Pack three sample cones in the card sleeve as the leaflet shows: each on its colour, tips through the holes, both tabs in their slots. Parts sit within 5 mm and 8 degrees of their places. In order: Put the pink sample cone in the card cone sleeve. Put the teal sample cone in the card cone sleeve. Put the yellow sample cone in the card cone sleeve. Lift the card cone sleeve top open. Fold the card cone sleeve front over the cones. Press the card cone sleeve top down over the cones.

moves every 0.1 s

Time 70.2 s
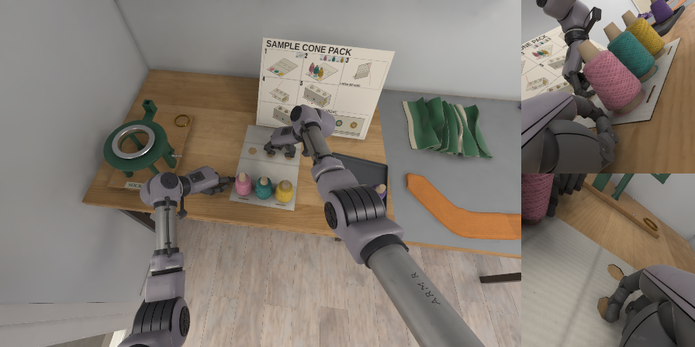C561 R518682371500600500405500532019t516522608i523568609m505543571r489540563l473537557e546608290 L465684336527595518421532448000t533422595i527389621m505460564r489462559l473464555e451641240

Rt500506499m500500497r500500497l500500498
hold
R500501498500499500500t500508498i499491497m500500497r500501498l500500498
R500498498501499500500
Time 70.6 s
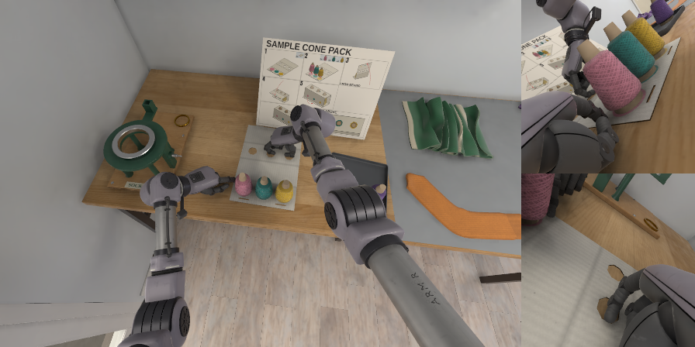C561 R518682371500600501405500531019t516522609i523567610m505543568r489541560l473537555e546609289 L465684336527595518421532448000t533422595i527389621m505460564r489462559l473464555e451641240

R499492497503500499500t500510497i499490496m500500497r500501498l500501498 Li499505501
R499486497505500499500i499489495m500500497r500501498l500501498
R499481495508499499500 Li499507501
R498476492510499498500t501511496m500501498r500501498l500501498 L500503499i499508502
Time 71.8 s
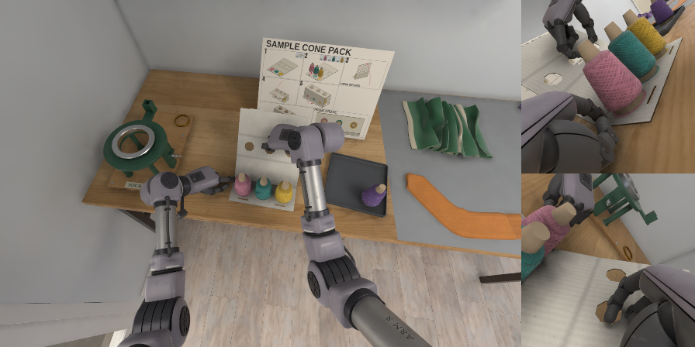C561 R517658359506593536405495531019t514522609i523567610m505545563r488543556l472540551e540637261 L466684337527595518421532448000t533422595i526390621m505460564r489462559l473464555e451641240

R499498494
R499500497501499500500
R499501499500499500500 Li499507503
hold
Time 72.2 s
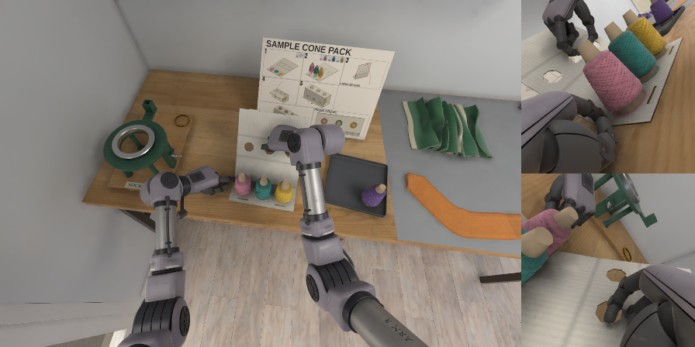C561 R516657358507593537405495530019t514522609i523567610m505545563r488543556l472540551e539638260 L466684337527595518421533448000t533422595i526390621m505460564r489462559l473464555e451641240

Rt502510497
Rt502509499i499491499
Rt501500509i500503511m500499502r500499501
Rt501485515i502523516m500499505r500498504l500499502
Rt500470512i503534512m500498508r500497506l501498505
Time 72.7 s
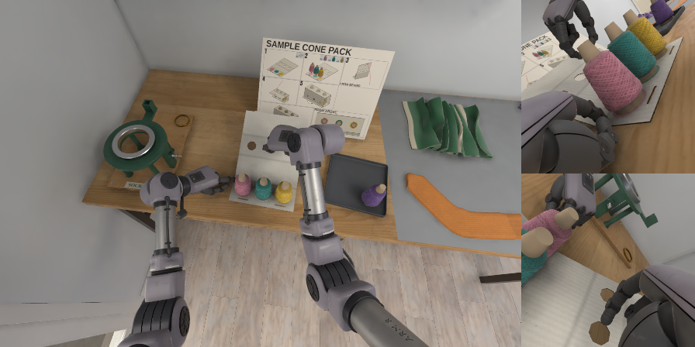C561 R516657358506593537405495530025t515519619i523574623m505544565r488542557l472540551e539638260 L465684336527595518421533448000t533422595i526390621m505460564r489462559l473464555e451641240

Rt500469505i503530502m500500507r500498508l501498506
Rm500500506l501498506
Rm500500504r500500504l500500504
Rt500497499i500503499
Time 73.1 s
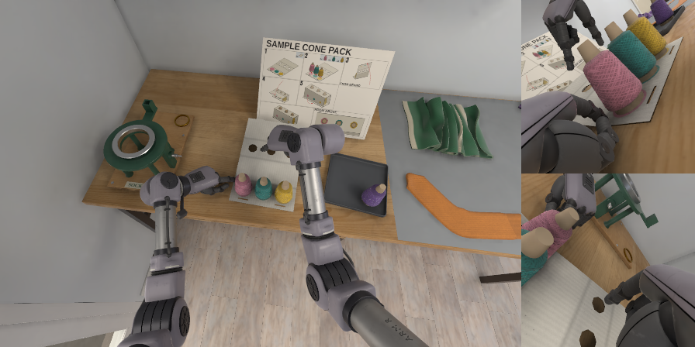C561 R516657358506593537405495530069t515489623i526602626m505544574r489540565l473537558e539637260 L465684337527595518421533448000t533422595i526390621m505460564r489462559l473464555e451641240

hold
L500504498
hold
L500504499
hold
Li499508502
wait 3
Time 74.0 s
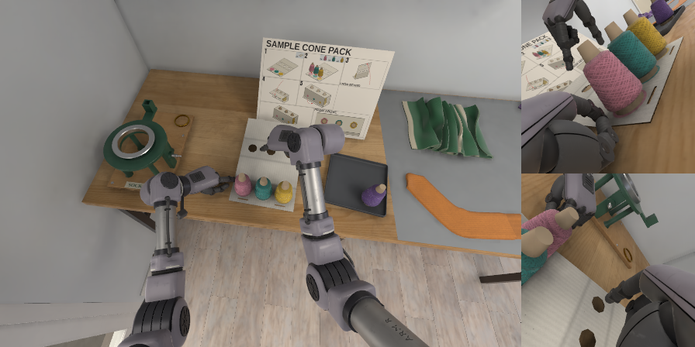C561 R516657358506593537405495530071t515488623i526604625m505544574r489540566l473538559e539637260 L466684337527595518421532448000t533422595i526390621m505460564r489462559l473464555e451641240

hold
Li499507502
hold
hold
hold
Li499508503
hold
hold
Li499507503
hold
hold
hold
hold
Li499507502
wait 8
R505500503495508505500t500506501i500499500
R510501508489516511500t500509502i499495501
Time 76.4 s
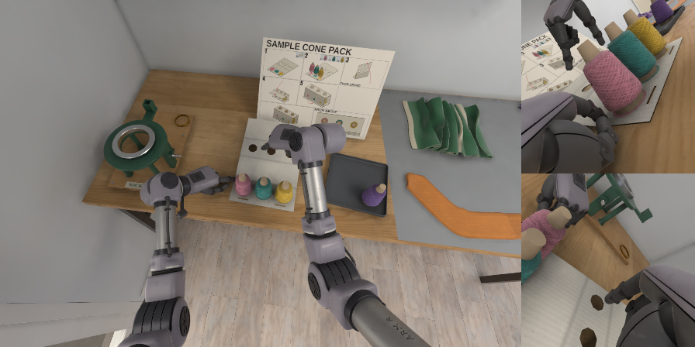C561 R517657359504595531408492538066t515491624i525601626m505544574r489540566l473538559e541637261 L466684336527595518421532448000t533422595i526390621m505460564r489462559l473464555e451641240

R515501513484522515500t500511501i499493500
R518501515480526519500t500511500i499493499
R520502515479529521500t500511500i500494499
R521503515479530521500t500511500i499494499
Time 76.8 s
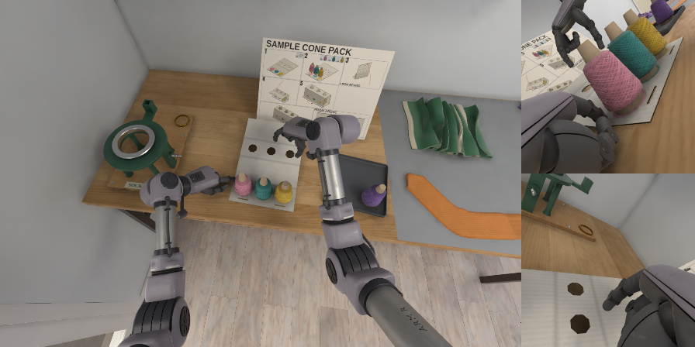C561 R524658364484599504433486573047t515505624i525591626m505544574r489540566l473538559e550635267 L466684337527595518421532448000t533422595i526390621m505460564r489462559l473464555e451641240

R521503515478530521500t500511500i499492500
R521503515479530521500t500511500i499490500
R521503514479529520500t500511500i499490500
R520505513479529521500t500509500i499489500
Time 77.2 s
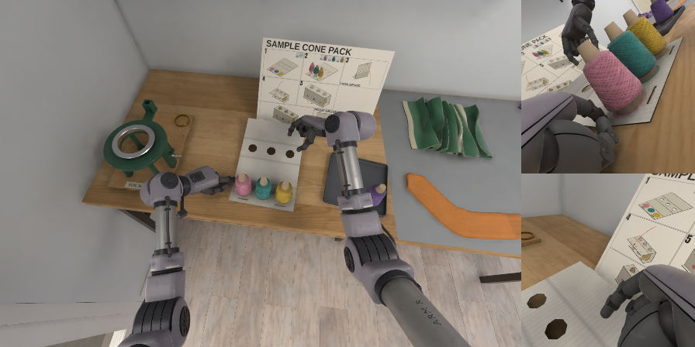C561 R532659370452587487474500597028t515518625i523579626m505544574r489540566l473538559e561632272 L466684336527595518421532448000t533422595i526390621m505460564r489462559l473464555e451641240

R521504513479530521500t500507500i499489500
R521505512480530520500t500497500i500498500
R520505512480530521500t500504499i499493499m500500499r500500499l500500499
R520505511479530521500t500501500i500497500m500500499r500499500l500500501
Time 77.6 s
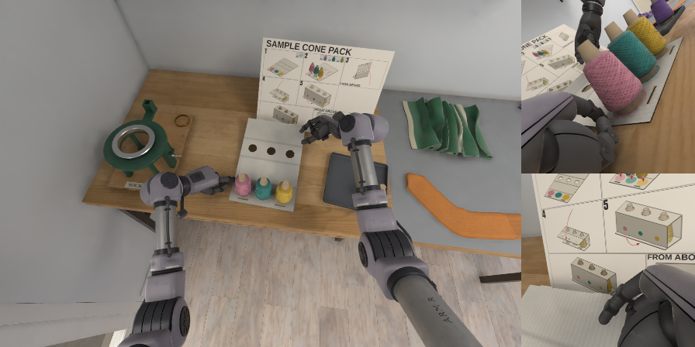C561 R540660375423563492513529595020t515522624i523570625m505544574r489540566l473538559e568630274 L466684337527595518421532448000t533422595i526390621m505460564r489462559l473464555e451641240

R520505510479529521500t500501500i500498500m500500499r500500501l500500501
R519506510480530521500t500507499i499493499m500500499r500500499l500500499
R517506509480530521500t500501500i500499500m500500501r500501500l500499500
R514508508479530521500t500503500i500497500m500500501 Li499506502
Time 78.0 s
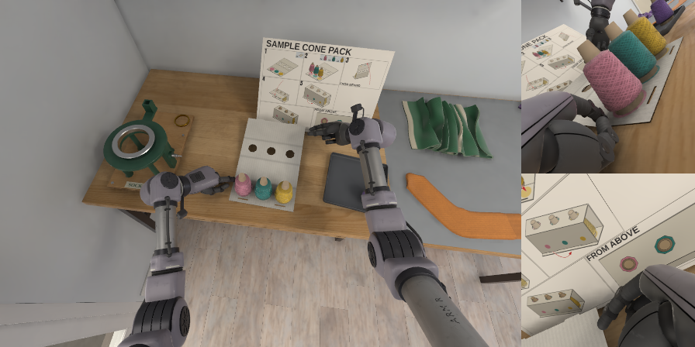C561 R547661381408536514536563569014t515526624i522566625m505543574r489540566l473537559e573630273 L466684337527595518421532448000t533422595i526390621m505460564r489462559l473464555e451641240

R505511506480529521500t500498501i500503501r500500501l500500501
R495515504481529520500i500502500
R488516501483525518500
R487514500487521515500
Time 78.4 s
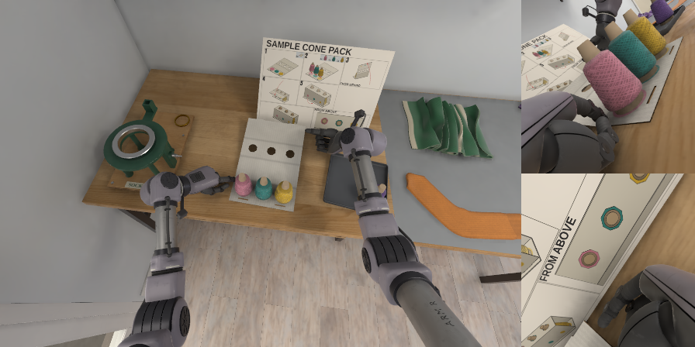C561 R545667383412518543534588534017t515524625i522568625m505544574r489540566l473538560e570632271 L466684337527595518421532448000t533422595i526390621m505460564r489462559l473464555e451641240

R490511500490516511500
R493508500493511508500
R496504500
hold
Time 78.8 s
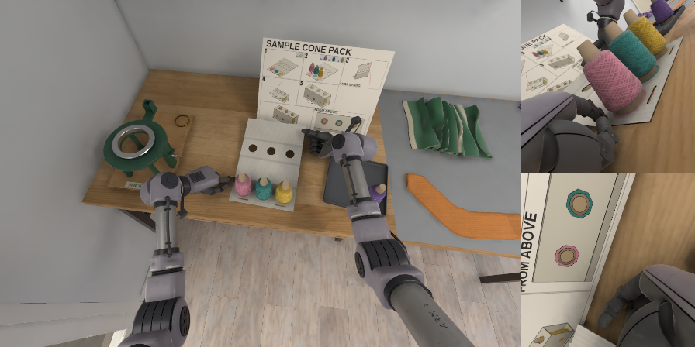C561 R542669384417513554529593522017t515524625i522569625m505544574r489540566l473538560e567634269 L466684336527595518421532448000t533422595i526390621m505460564r489462559l473464555e451641240

R500500499500500500500
hold
R500500500t500503499i500499500
R496500501499500500500t500507499i500496500
R492500502t500506500
R494500501499500500500i500496500 Li499507502
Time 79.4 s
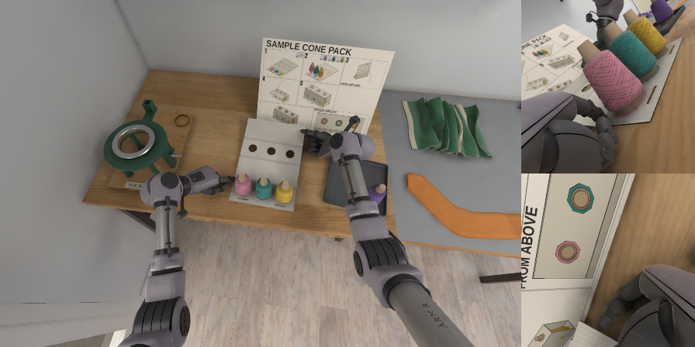C561 R541669384417514554529593521010t515530624i522566625m505544574r489540566l473538560e566634270 L466684337527595518421532448000t533422595i526390621m505460564r489462559l473464555e451641240

Rt500503500i500496500
R500499500t500504500i500496500
Rt500504500i500496500
Rt500504500i500495500 Li499507503
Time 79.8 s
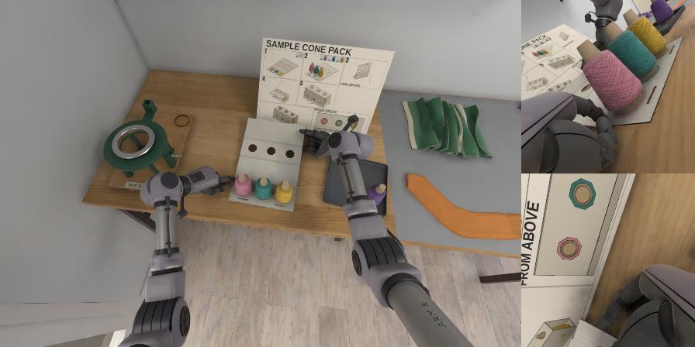C561 R540669385417514554529593521004t515534624i522561625m505544574r489540566l473538560e565633270 L466684337527595518421532448000t533422595i526390621m505460564r489462559l473464555e451641240

Rt500504500i500495500
Rt500504500i500495500
Rt500504500i500495500
Rt500505500i500495500
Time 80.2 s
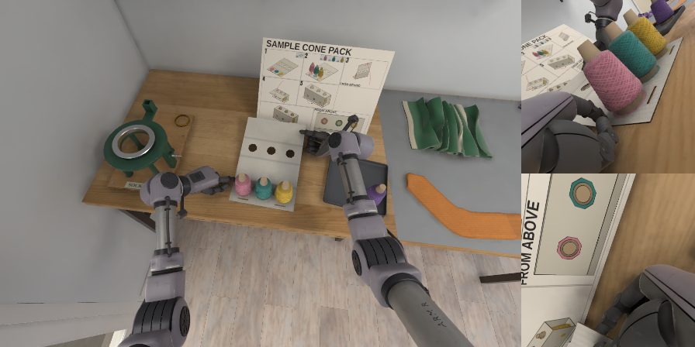C561 R540669385417514554529593521000t515538625i521555626m505544574r489540566l473538560e565633270 L466684337527595518421532448000t533422595i526390621m505460564r489462559l473464555e451641240

Rt500505500i500495500
Rt500503498i500496498r500500499l500500499
Rt500507497i499492496m500500498r500500497l500500498
Rt501510496i499490495m500500497l500500497
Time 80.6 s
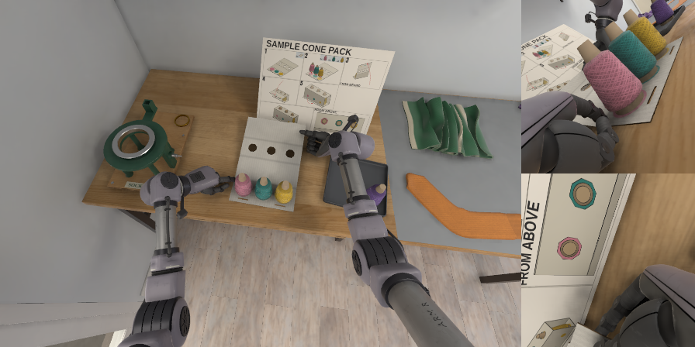C561 R540669385417514554529593521000t515539624i521553626m505544574r489540565l473538559e565633270 L466684337527595518421532448000t533422595i526390621m505460564r489462559l473464555e451641240

R500500499m500500497r500500497
R500495498501497500500m500500497r500500497l500500498
R500489497503494499500m500500497r500500497l500500498
R500481494505491499500m500500497r500500497l500500498
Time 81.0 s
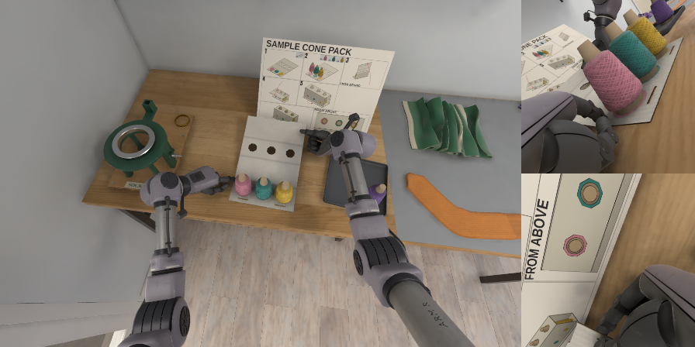C561 R540666384415513550529593524000t515540624i521553625m505544570r489540561l473538556e566633270 L466684337527595518421532448000t533422595i526390622m505460564r489462559l473464555e451641240

R500475490507489498500 Li499507502
R499469485511488498500m500500497r500501497l500501498
R497465481513488498500
R496464476515489499500m500500497r500501498l500501498
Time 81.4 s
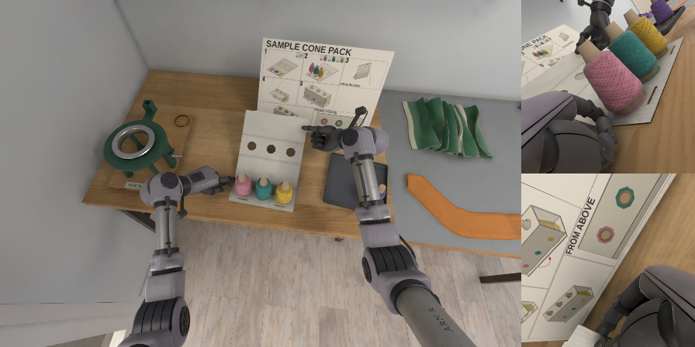C561 R539653378408510537526587542000t515540624i521552625m505544566r488541558l473538554e572636266 L466684337527595518421532448000t533422595i526390621m505460564r489462559l473464555e451641240

R495467473516490500500
R495470469517491500500m500501498r500501499l500501498
R494473466518492500500
R493476463519493499500
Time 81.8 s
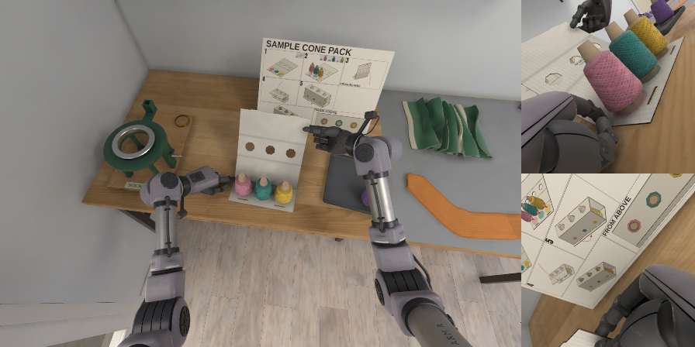C561 R537639365404503527521573565000t514540624i521552625m505545564r488542556l472539551e579642254 L466684337527595518421532448000t533422595i526390621m505460564r489462559l473464555e451641240

R492480461520493498500 Li500506502
R492484458522495497500
R492488458523496497500
R492492457525497496500 L499503498
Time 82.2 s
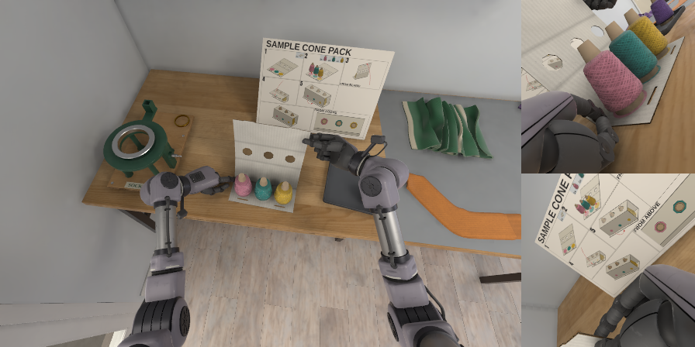C561 R533631348402501520518549585000t514540624i521551625m505545563r488542556l472540551e584647238 L466684337527595518421532448000t533422595i526390621m505460564r489462559l473464555e451641240

R492496457527498495500
R493502461528498495500 L500504498
R494506466528498495500
R495509470527498495500
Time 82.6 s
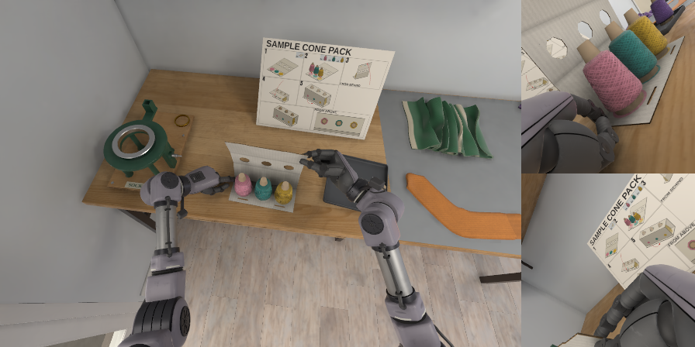C561 R530630331402501518518509598000t515540624i521551625m505545563r488542556l472540551e586649219 L466684337527595518421532448000t533422595i526390621m505460564r489462559l473464555e451641240

R495511472527497494500
R496513474526496493500
R497514477523495492500
R498514480520495491500
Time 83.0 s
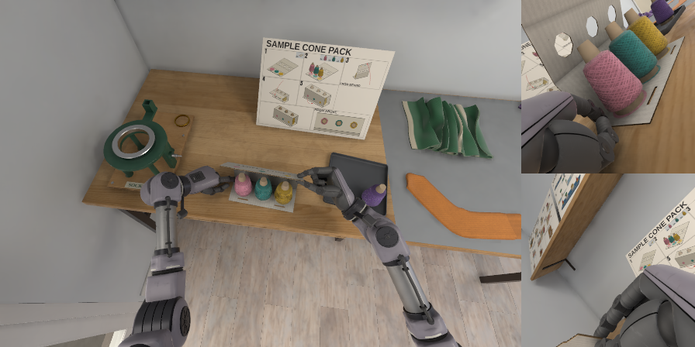C561 R527635320401505513511470595000t514540624i521551625m505545563r488542556l472540551e597645213 L466684337527595518421532448000t533422595i526390621m505460564r489462559l473464555e451641240

R499512484517495491500t503510497i500493498m500500499r500501499l500501500
R499509489513495493500
R500508493509496495500 Li500506502
R501505496505498497500
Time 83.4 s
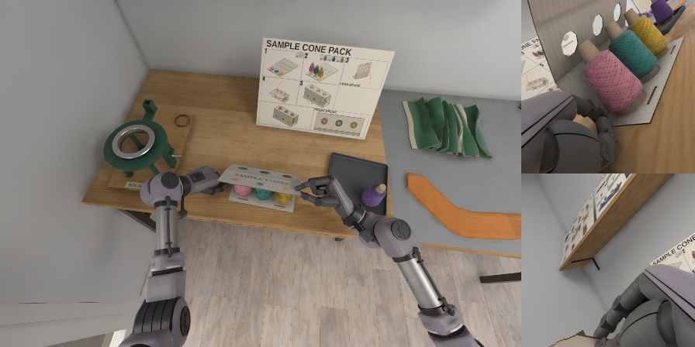C561 R527639314401513509501451587000t515540624i521552625m505545563r488543555l472540551e604642214 L466684337527595518421532448000t533422595i526390621m505460564r489462559l473464555e451641240

hold
R501502500
hold
hold
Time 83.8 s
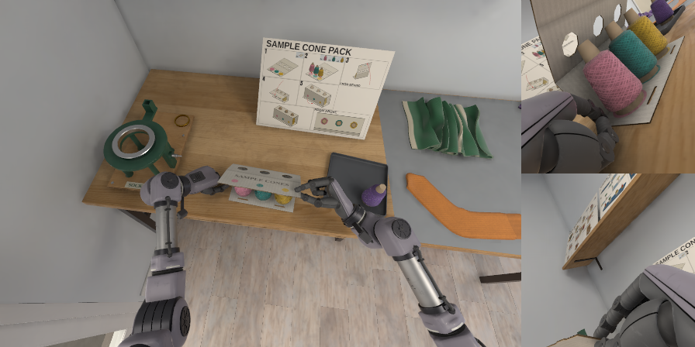C561 R527639314401513508500450586000t515540624i521552625m505545563r488543555l472540551e604642214 L466684337527595518421532448000t533422595i526390621m505460564r489462559l473464555e451641240

R500504495505499497500
R499508490510498493500
R498512487514496490500
R497516486517496488500
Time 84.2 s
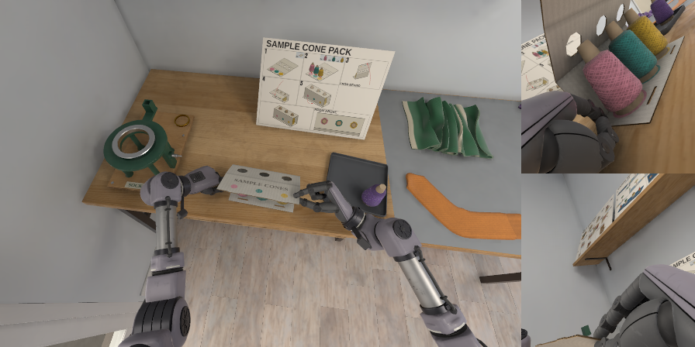C561 R526643310402521508493439579000t515540624i521552625m505545563r488543555l472540551e605642214 L466684336527595518421532448000t533422595i526390621m505460564r489462559l473464555e451641240

R497517487518496487500
R497519487518496486500
R498519490518497487500
R498521493518498488500
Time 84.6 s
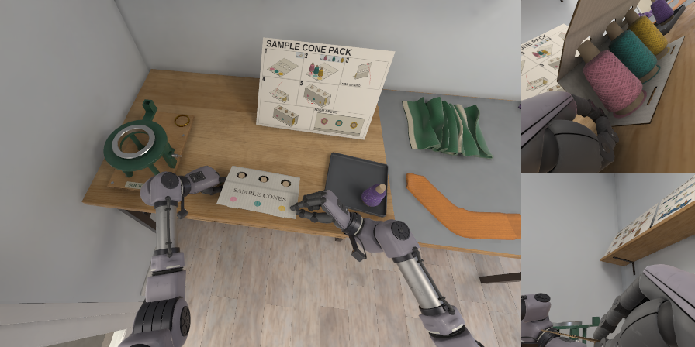C561 R525651306408537511477423559000t515540624i521552625m505545563r488543555l472540551e604642213 L466684337527595518421532448000t533422595i526390621m505460564r489462559l473464555e451641240

R499519496516498490500
R499516497514498491500
R500512499509498493500
R500508500505498495500
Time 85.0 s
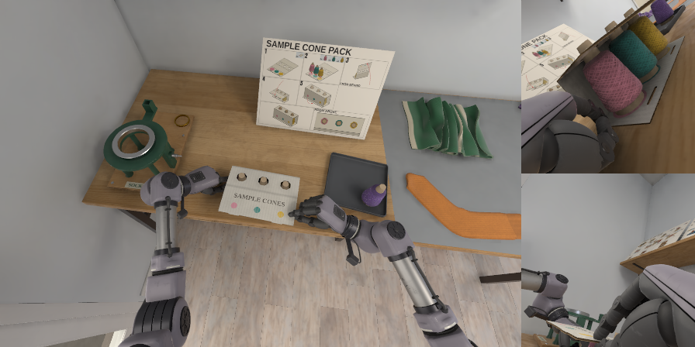C561 R525658305412545517465416542000t514539625i521552625m505545563r488543555l472540551e601643213 L466684336527595518421532448000t533422595i526390621m505460564r489462559l473464555e451641240

R500504500502498497500
hold
Li500505503
hold
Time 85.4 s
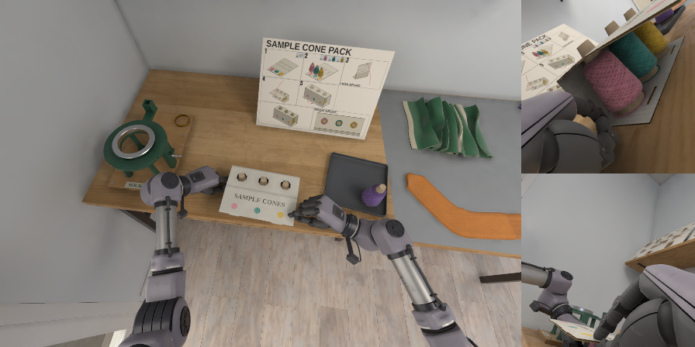C561 R525659305413547516463416540000t514539625i521552625m505545563r488543555l472540551e601644214 L466684336527595518421532448000t533422595i526390621m505460564r489462559l473464555e451641240

L499503499
L497499498i499508502
L494494498i499509502
L487485497498500502500
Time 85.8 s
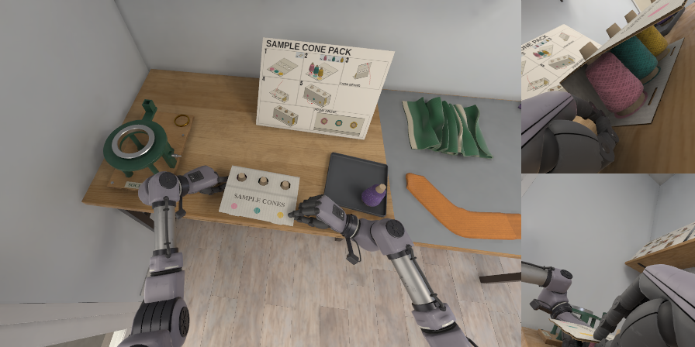C561 R525659305413547516463416540000t514539625i521552625m505545563r488543555l472540551e601644214 L464683336526595517421532448000t533422595i526395623m505460564r489462559l473464555e451641240

L482475496498500503500i500503501
L485463496497500506500i501494498
L491455498495501508500i501493497
L497453503494505509500i501494498
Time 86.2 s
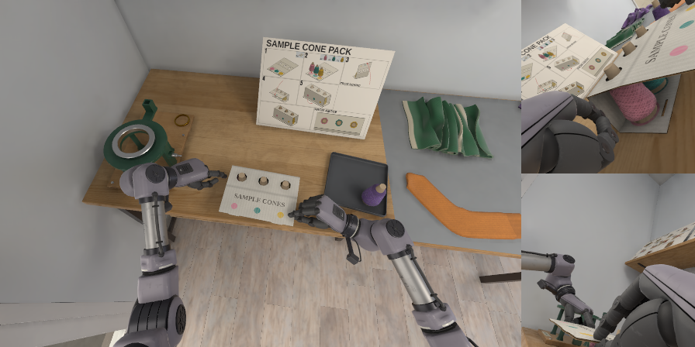C561 R525659305413547516463416540000t514539625i521552625m505545563r488543555l472540551e601644214 L458668334519597513418523447000t533422595i526393622m505460564r489462559l473464555e449640242

L500456508494510510500
L503467511496514509500
L506477513497517507500
L508483513497518506500
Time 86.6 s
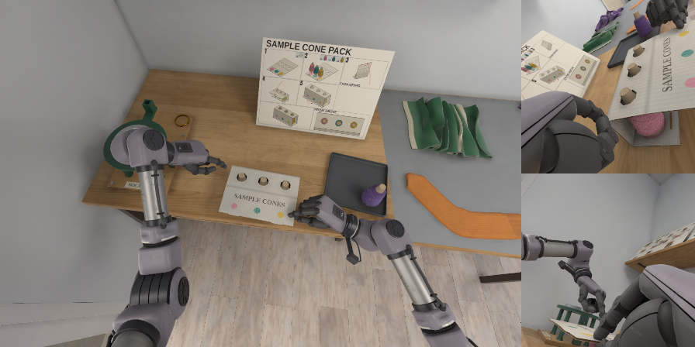C561 R525659305413547516463416540000t514539625i521552625m505545563r488543555l472540551e601644214 L458654338508600505408509463000t533422595i526390622m505460564r489462559l473464555e451629256

L510486514497518506500
L515488513498519506500
R500500500 L521491511499519505500
Rt504512496i499494497 L533498507499518503500
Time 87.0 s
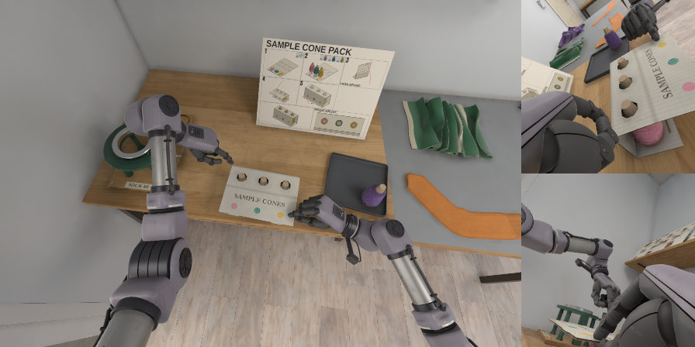C561 R525659305413547516463416540000t514539625i521552625m505545563r488543555l472540551e601644214 L464649343500600500401500489000t533422595i526390622m505460564r489462559l473464555e455615267

L542503504500517502500
L539510501500513501500
L528516500500509500500
L515519500
